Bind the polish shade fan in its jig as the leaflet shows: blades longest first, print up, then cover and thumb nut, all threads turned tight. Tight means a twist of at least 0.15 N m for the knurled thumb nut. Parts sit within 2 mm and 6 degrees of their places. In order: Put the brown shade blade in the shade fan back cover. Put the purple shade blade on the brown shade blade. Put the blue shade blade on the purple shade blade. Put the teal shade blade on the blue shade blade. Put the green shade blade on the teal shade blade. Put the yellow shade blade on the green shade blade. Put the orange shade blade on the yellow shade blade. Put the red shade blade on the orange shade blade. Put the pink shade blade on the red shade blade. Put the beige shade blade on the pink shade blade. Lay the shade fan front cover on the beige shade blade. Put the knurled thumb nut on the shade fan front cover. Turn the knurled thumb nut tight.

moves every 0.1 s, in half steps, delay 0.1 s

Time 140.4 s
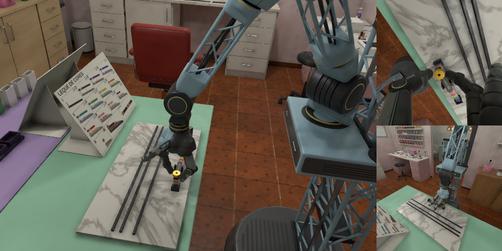C534 R503669440500600500417500556028t500473676i530621661m500525678r470621660e564501434

R499498502502388501500
R499500502502388501500r500505496
R500500500500392500500t500502500m500498500r500505496
R500500500500408500500t500505500m500495500
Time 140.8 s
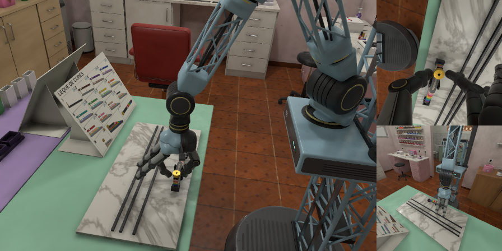C534 R503669440500600500402500480028t500473676i530624657m500525678r470621660e562499445

R499498502500434500500t500505500m500495500
R500498500500482500500t500505500m500495500e501500503
R500500500498530499500t500503499i500499501m500494498r500500499
R501502498498574499500t500506497i500494505m500488495r500497502
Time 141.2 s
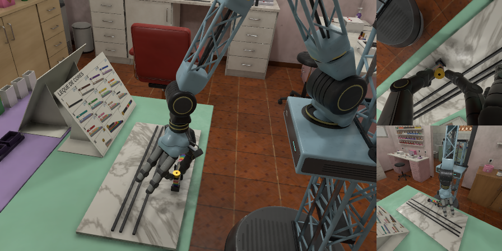C534 R503668440500600500421500439023t500476676i530625657m500522679r470623658e560498451

R502500501500600500500t500510496i500493506m500483493r500494505
R502500501500612500500i500492506r500493505
R500500500498612499500t500511496i500492506m500484494r500494504
R500500500498612499500i500492506r500496503
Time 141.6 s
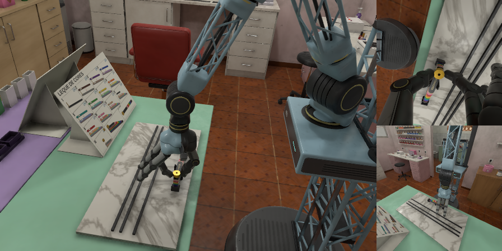C534 R503669440500600500400500506020t500477676i530617663m500521678r470611668e562500441

R500500500500608500500t500508498i500495503m500488496r500501499
R501500498500592500500t500503499i500501499m500496499r500504497e514510447
R500500500500568500500t500499500i500505496m500501500
R500500500500518500500
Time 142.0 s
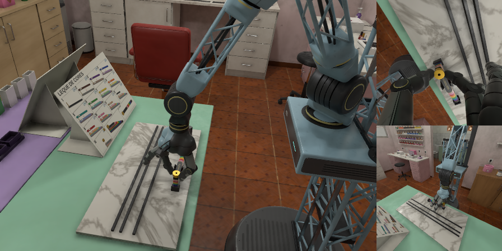C534 R503669440500600500424500565021t500477676i530611667m500521678r470606671e564501433

R500500500500470500500t500499500
R499500502500426500500t500499500m500500499
R500500500502402501500t500497500m500502500
R500498500502390501500m500502500
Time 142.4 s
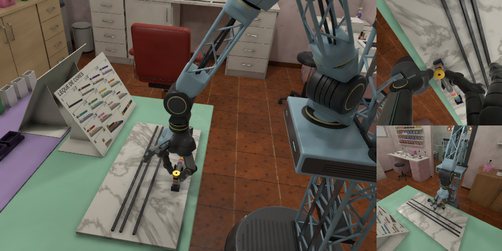C534 R503669440500600499417500556024t500475676i530616664m500522678r470606672e564501434

R502498501500386500500t500499500i500502499r500507495
R499498502500388500500i500504497r500511492
R499500502500392500500t500502500i500508494m500499500r500518486
R501500498500408500500t500505500m500495500r500516487
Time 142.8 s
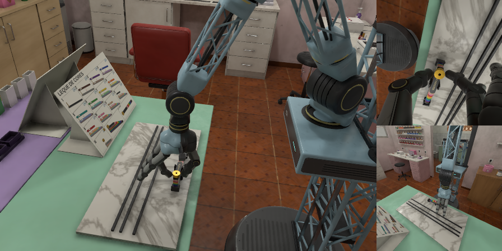C534 R503669440500600500404500471028t500473676i530619662m500524678r470611668e561499447

R500500500500432500500t500505500
R502498501500482500500t500505500m500495500
R500500500500530500500t500502499i500499500m500496498r500503497
R500500500500574500500t500506498i500495504m500489496r500499500e510502461
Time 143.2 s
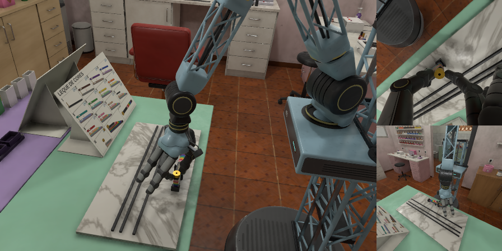C534 R503669440500600500421500439023t500476676i530625657m500522679r470622660e560498451

R500500500498600499500t500509496i500493506m500484494r500496504
R501500498498612499500t500510496i500492506r500493505
R502500501500612500500t500511496i500492506m500485495r500494505
R500500500500612500500i500492506r500492506
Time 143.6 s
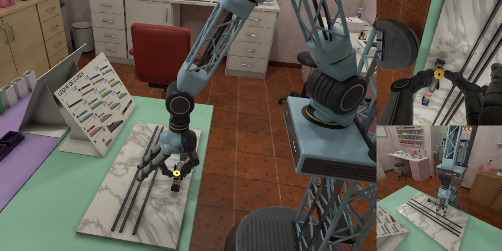C534 R503669440500600499400500506019t500478675i530616664m500520677r470614665e562500440

R500500500500608500500t500508497i500495503m500488496r500495504
R500500500500592500500t500502499i500501499m500496499r500500499e513510449
R500500500500566500500t500499500i500505496m500501500r500505496
R501500498500518500500r500503498
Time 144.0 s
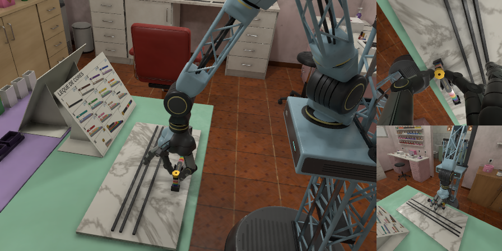C534 R503669440500600500428500570020t500477676i530612666m500520678r470609670e565501431

R499500502500470500500t500499500i500503498r500502499
R499500502500428500500t500499500m500501500r500503498
R500500500500402500500t500497500m500502500r500505496
R500498500502388501500r500504497
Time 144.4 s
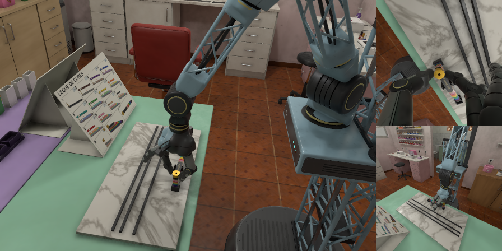C534 R503669440500600500417500556023t500475676i530616664m500522678r470611668e564501434

R500498500502386501500m500501499r500504497
R500498500500388500500i500502499m500501500r500505496
R501500503500392500500t500501500i500509493m500499500r500512490
R501500503500408500500t500505500m500496500e492498535
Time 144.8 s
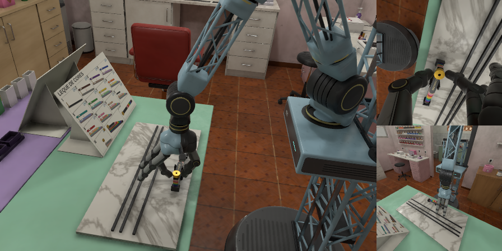C534 R503669440500600500404500471027t500473676i530618662m500524678r470615665e561499447

R500500500500434500500m500496500r500508493
R499500497500482500500t500505500m500501500
R500500500500530500500t500501500m500498500
R502500501498574499500t500504498i500497503m500491497r500498501
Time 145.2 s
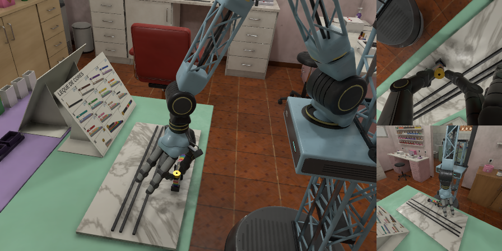C534 R503669440500600500419500441022t500477676i530625657m500523678r470624657e560499449

R501500498498600499500t500507497i500493506m500484495r500493506
R500500500500612500500t500509496i500493506m500484494r500493506
R500500500500612500500t500510496i500492506m500484494r500492506
R502500501500612500500t500510497i500492506r500492506
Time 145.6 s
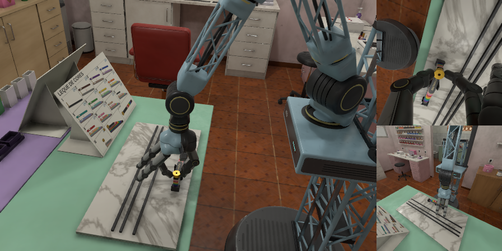C534 R503669440500600500400500497020t500477675i530619662m500520678r470619662e562499442

R502500501498608499500t500507498i500495504m500488496r500495503
R500498500498592499500t500502499i500502499m500496499r500502499
R500500500500566500500t500499500i500505496m500501500r500506496
R500500500500518500500
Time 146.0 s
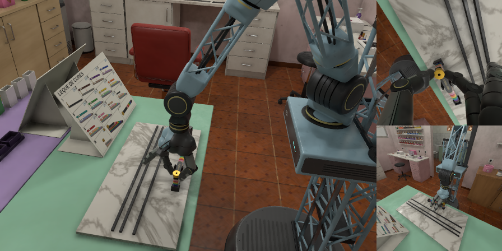C534 R503669440500600499428501570021t500477675i530615665m500521678r470615665e565501432

R500500500500470500500t500499500m500501500
R499498502502426501500i500504496e494494525
R499498502502402501500t500498500i500505496m500501500
R501500498502390501500
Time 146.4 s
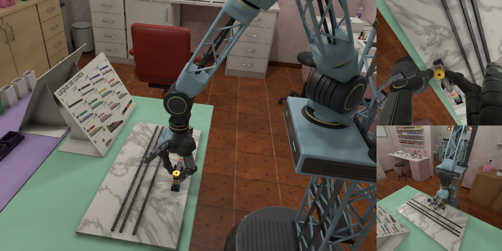C534 R503669440500600500412500548024t500475676i530614666m500522678r470618663e564500436

R500500500500388500500
R500500500500388500500
R500498500500392500500i500505496m500501500r500502498
R500498500500408500500t500499500r500504496
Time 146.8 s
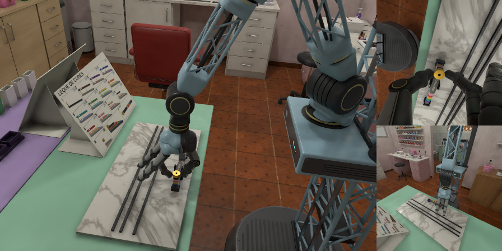C534 R503669440500600500404500471026t500474676i530617664m500523678r470618663e561499447

R499498502500430500500i500505496m500501500r500505496
R500500500500460500500i500504496m500501500
Ri500504496r500503498
R500500500500498500500i500504496
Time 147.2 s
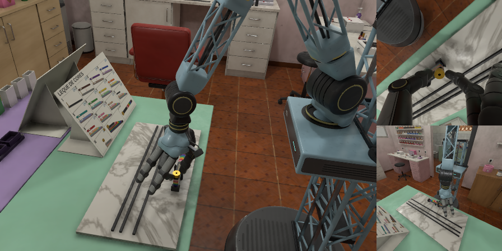C534 R503669440500600500425500434028t500473676i530620661m500525678r470624658e560499451

hold
Rr500501499
Rr500502498
hold
Rt500503500m500496500
R501500498t500505500m500495500
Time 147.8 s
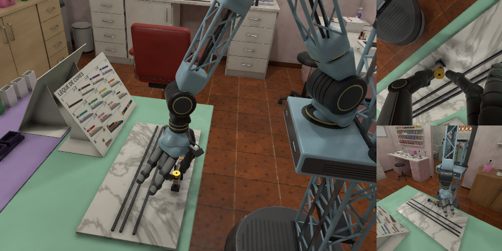C534 R503669440500600500425500434028t500473676i530620661m500525678r470622659e560499451

R499500497500512500500m500495500
R498500499500532500500t500501500m500499500
R500500500500560500500t500503499i500503497m500494498r500501499
R500502500498588499500t500507497i500499500m500488495r500498502e510504457
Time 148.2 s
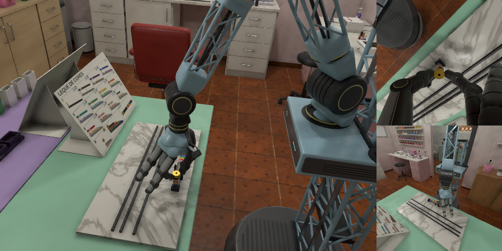C534 R503669439500600500412500452022t500476676i530620661m500522678r470622659e560499449

R500502500498606499500t500510496i500496503m500483493r500494505
R500500500500612500500i500494504m500484494r500492507
R502500501500612500500t500510497i500496503r500492506
R502500501500610500500i500498502r500493505
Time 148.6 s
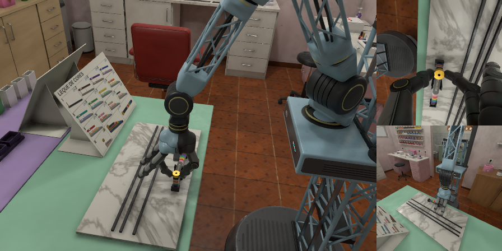C534 R503669440500600500401500516020t500477675i530610669m500520677r470614666e562500441

R500500500500600500500t500505499i500502499m500492498r500499500
R500500500500582500500t500499500i500503498m500499500r500504497
R500500500500544500500m500501500
R500500500500494500500t500499500r500502499
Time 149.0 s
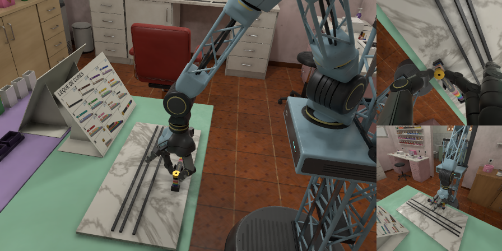C534 R503669440500600500433500574023t500476676i530611668m500522678r470614666e565502431

R499500502500446500500t500499500r500501499
R499500502500412500500m500501500
R500498500500394500500t500499500
R500498500502388501500
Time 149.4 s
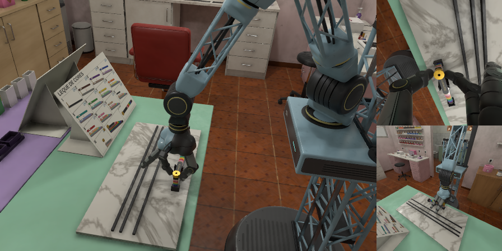C534 R503669440500600500408500539024t500475676i530611668m500522678r470611668e563501436

R500500500502388501500t500499499
R500500500500388500500e487494544
R500498500500400500500t500503500i500513489m500497500r500514488
R500498500500418500500m500495500
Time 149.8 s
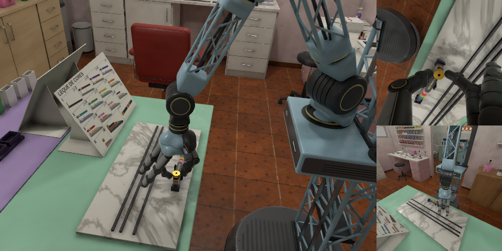C534 R503669439500600500407500462026t500474675i530612668m500523678r470610669e561499445

R500500500500456500500t500503501
R500500500500506500500t500501500m500496499r500508493
R502500501500554500500t500505498i500502498m500490496r500503497
R502500501498588499500t500509496i500497502m500485493r500498501
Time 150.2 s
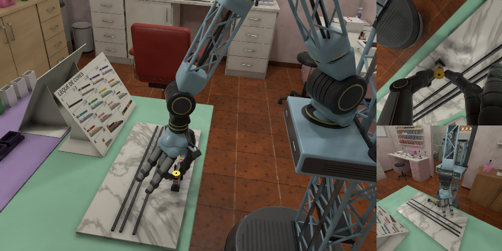C534 R503669439500600500413500451022t500475676i530619662m500521678r470619662e560499448

R500502500498606499500i500494505m500485494r500495504
R500500500498612499500t500511497i500494504m500484495r500495504
R500500500500612500500i500496503m500485495r500497502
R502500501500612500500t500510497i500497502r500498502
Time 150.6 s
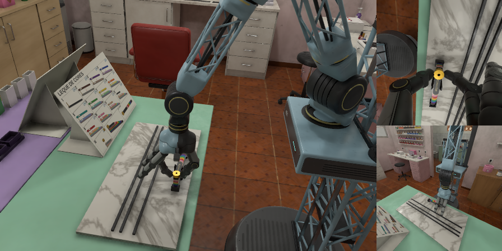C534 R503669440500600499403500526021t500476676i530611668m500520678r470610669e562500439

R502500501500602500500t500505498i500499500m500492497r500499500
R502500501500584500500t500499500i500502499m500499500r500501499e512512454
Rm500500499
R500500500500494500500t500499500m500501500r500505497
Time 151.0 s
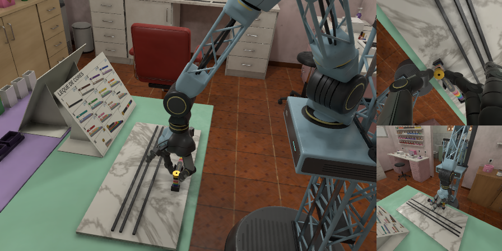C534 R503669440500600500433500574023t500475676i530612667m500522678r470606671e565502431

R500500500500446500500t500499500
R499500502500412500500t500498500m500501500
R498500499502394501500
R498498499502388501500t500499500i500503498m500502500r500504497
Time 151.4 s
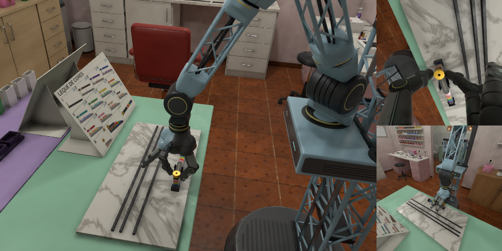C534 R503669440500600500408500540026t500474676i530612667m500523678r470611668e564501435

R500498500500388500500i500507494r500508494
R500500500500388500500i500508493r500509493
R500500500500398500500t500503500i500510492m500496500r500510491
R501498498500418500500t500505500m500495500
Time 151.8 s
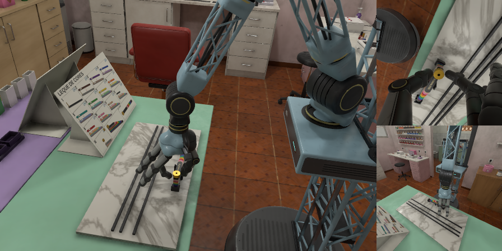C534 R503669439500600500407500462028t500473676i530619662m500524678r470619662e561499446

R500498500500456500500m500495500
R499500502500506500500t500501500m500499500
R499500502500554500500t500503498i500498501m500493497r500504497e506502471
R502500501498588499500t500507497i500494505m500486495r500500499
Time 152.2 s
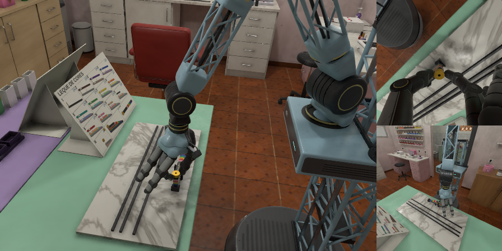C534 R503669440500600500413500451022t500476676i530624658m500521678r470620661e560499448

R502500501498606499500t500510496i500493506m500484494r500495504
R502500501498614499500i500492506r500492506
R500500500500614500500t500510497i500492506r500492506
R500500500500612500500i500492506r500492506
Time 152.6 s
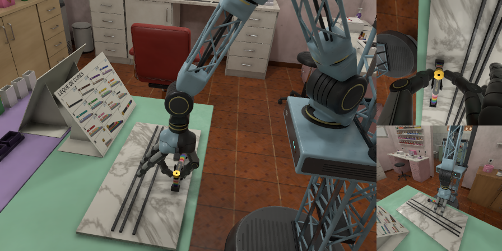C534 R503669440500600499401500517019t500477675i530615664m500519677r470615665e562499442

R500500500500600500500t500505499i500499501m500493498r500499501e515512446
R502500501500582500500t500499500i500504497m500499500r500504497
Rm500501500r500505496
R500500500500494500500t500499500
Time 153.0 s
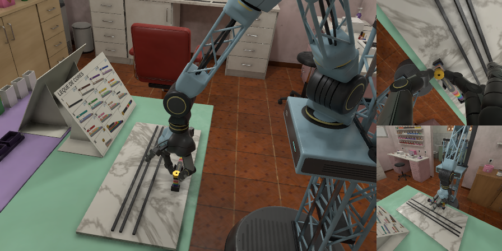C534 R503669440500600500432500573021t500476676i530614665m500520678r470613666e565501432

R500502500500446500500t500499500m500500499
R500500500500412500500t500498500m500501500
R500498500502394501500m500501500
R498498499502388501500t500498500m500501500
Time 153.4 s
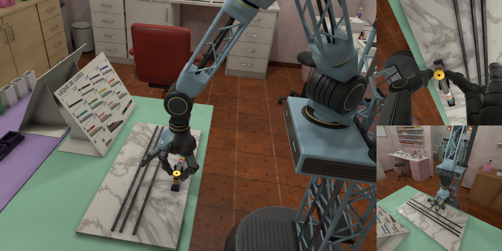C534 R503669440500600500405500530025t500474676i530616664m500522678r470616664e563500438

R500500500500388500500
R500500500500388500500t500500499i500504497m500502500r500504497
R499498502500400500500t500503500i500508493m500497500r500509493
R500498500500418500500t500504500m500496500
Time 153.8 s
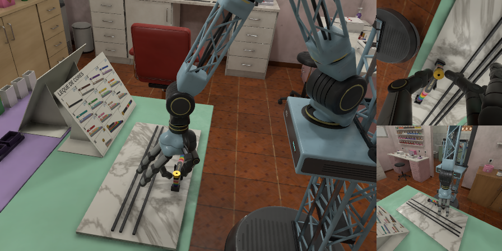C534 R503669439500600500411500455026t500474675i530620661m500523678r470620661e560499448

R500500500500456500500i500505496
R500500500500506500500t500499500m500496500e502500489
R500500500500554500500t500502499i500499501m500495498e507502469
R500500500500588500500t500506498i500495504m500489496r500496503
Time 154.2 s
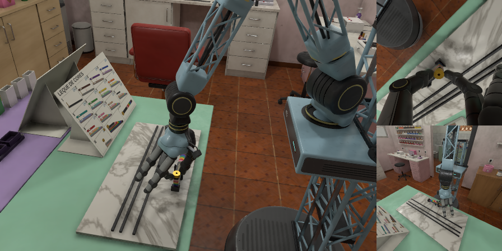C534 R503669439500600500413500451022t500475676i530625657m500520678r470624657e560499448

R501502503498606499500t500511496i500492506m500485494r500492507
R502500501498612499500i500492506m500486495
R502500501498614499500t500510497i500492506m500486495r500492506
R500500500500612500500i500492505r500492506
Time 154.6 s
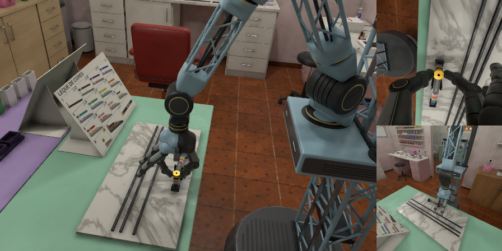C534 R503669440500600499401500516019t500476675i530616663m500519677r470618663e562500442

R500500500500600500500t500505499i500498501m500493498r500498501e514512443
R501500498500582500500t500499500i500505497m500499500r500505496
R503500499500556500500i500506496m500501500
R502500501500526500500t500499500r500504497
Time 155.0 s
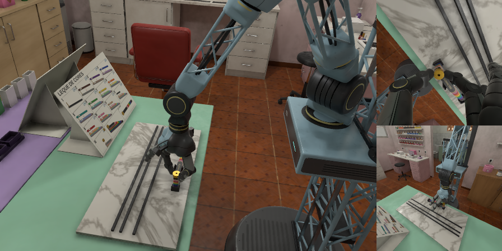C534 R503669440500600500435500576022t500475675i530616664m500521678r470616664e565502430

Rt500499500m500500499
Rt500499500m500500499
Rt500498500m500501500
hold
Rt500500499
R500500500500496500500t500501500
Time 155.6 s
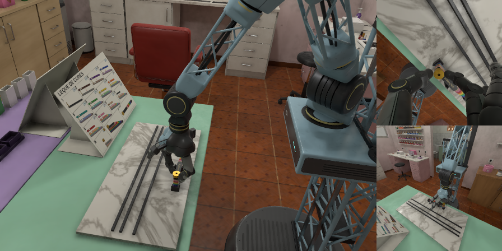C534 R503669440500600500437500577026t500473675i530617663m500522678r470618663e565502430

R498500499500478500500t500502500
R498500499500456500500
R500500500500426500500
R500498500502404501500t500499500i500504497m500502500r500503497
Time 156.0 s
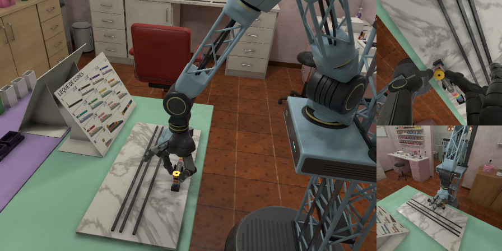C534 R503669439500600500417500556024t500475675i530617663m500522678r470618663e564501434

R499498502502390501500r500504497
R500498500500388500500i500504497
R499500502500388500500
R500500500500392500500i500504497m500499500r500503497
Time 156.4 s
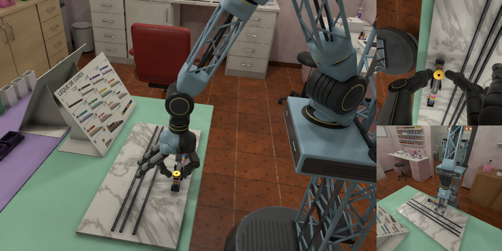C534 R503669440500600500402500481027t500474675i530621660m500524678r470622659e561499444

R500500500500408500500t500504500m500496500
R500498500500434500500r500502498
R500498500500482500500m500496500
R502500501500530500500t500501500m500497499
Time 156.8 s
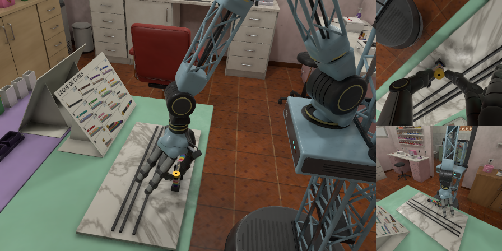C534 R503669439500600500422500437023t500476676i530625657m500522678r470622659e560499450

R500502500500574500500t500504499i500497502m500491497r500500499e509504463
R500500500498600499500t500508497i500493506m500486495r500496504
R500500500498612499500t500509496i500493506m500485494r500493506
R502500501498612499500t500511497i500492506m500485495r500493506
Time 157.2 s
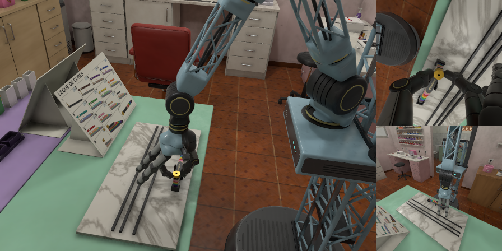C534 R503669440500600499400500497020t500476675i530619662m500520677r470617664e562500443

R500500500500612500500t500510497i500492506r500493505e515508441
R500500500500608500500t500508498i500496503m500489497r500496503
R501500498500592500500t500502499i500502499m500496499r500502498
R502500501500566500500t500499500i500505496m500500499r500507495
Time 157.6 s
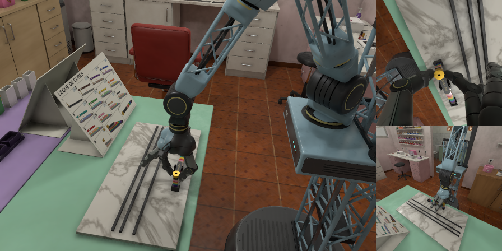C534 R503669440500600500420500560020t500477675i530613667m500520678r470609670e564501434

R502500501500518500500
R500500500500470500500t500499500m500500499
R499500502500428500500t500499500i500504497m500501500
R500500500502402501500t500498500
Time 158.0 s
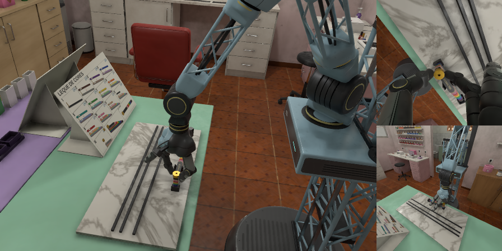C534 R503669440500600499422500563023t500475676i530613667m500522677r470615665e564501432

R500498500502388501500
R500498500500386500500
R499498502500388500500t500501500e486494545
R500500500500392500500i500507494r500509492
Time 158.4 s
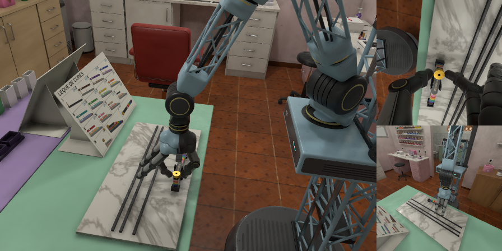C534 R503669440500600500402500481026t500474676i530618663m500523677r470616665e561499444

R501500498500408500500t500505500m500496500
R500500500500434500500
R499498502500482500500t500501500m500500501
R500500500500530500500t500503499i500499501m500494498r500502498
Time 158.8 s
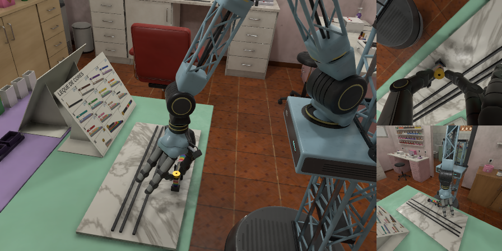C534 R503669440500600500421500439023t500476676i530625657m500522678r470621660e560499449

R500500500500574500500t500507497i500495505m500488495r500498502
R500500500500600500500t500510496i500491508m500485494r500494505
R501500498498610499500i500492507r500492506
R501500498498612499500t500510497i500492506m500485495r500492506
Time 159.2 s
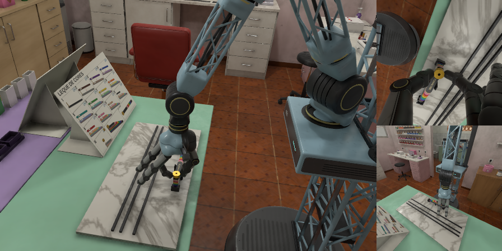C534 R503669440500600500401500486020t500477675i530618663m500520677r470617664e561499444

R500500500500612500500i500492506r500494504
R500500500500610500500t500507498i500497502m500489497
R501500498500594500500t500502499i500504497m500496499r500501499e514512450
R500500500500568500500t500499500i500507495m500500499r500504497
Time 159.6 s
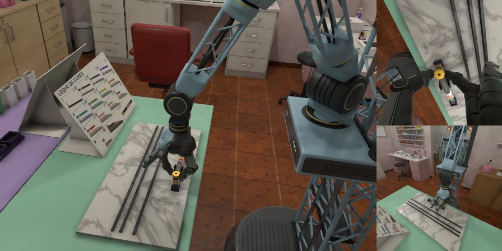C534 R503669440500600500424500565021t500477675i530609670m500521678r470610669e564501433

R501500498500518500500m500500499
R500500500500470500500t500499500m500501500r500502499
R499500502500426500500t500499500
R499500502502402501500t500498500
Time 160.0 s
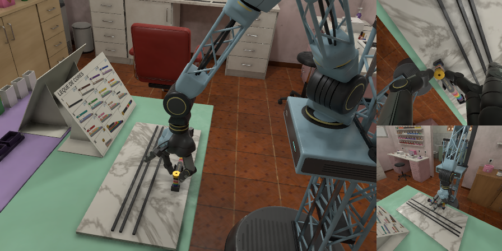C534 R503669440500600500422500563024t500475676i530616665m500523677r470614666e564501432

R500500500502390501500
R500498500500388500500
R500498500500388500500i500504497m500501500r500505496
R499498502500392500500t500501500i500509492m500499500r500511491e490496543
